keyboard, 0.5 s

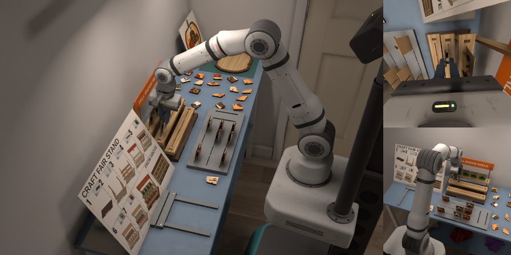R -111 1071 1296, -7 100 4, -96 -8 27, 12. Camera 2010, 0 65 76, 100 1 0

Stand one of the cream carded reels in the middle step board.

> f8 x12
